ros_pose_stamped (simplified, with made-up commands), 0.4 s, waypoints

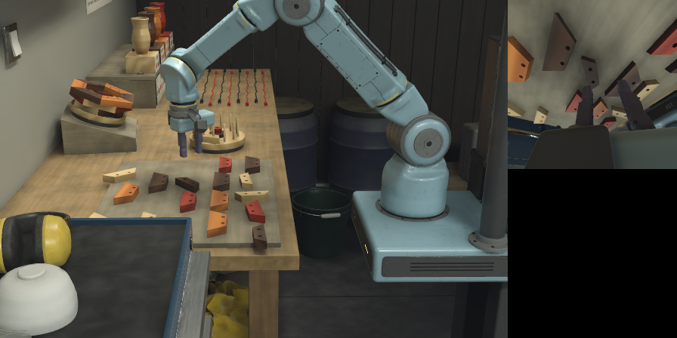R 588 -77 100, 0 0 -100, -74 -67 0, 34. Camera 429 1436 603, 0 -94 -34, -100 0 0
pose: {position: {x: 0.5879, y: -0.0766, z: 0.0995}, orientation: {x: 0.914, y: -0.405, z: -0.001, w: 0.001}}
gripper: {position: 0.0338}

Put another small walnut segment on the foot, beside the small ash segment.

pose: {position: {x: 0.5895, y: -0.0572, z: 0.0687}, orientation: {x: 0.909, y: -0.417, z: -0.002, w: 0.001}}
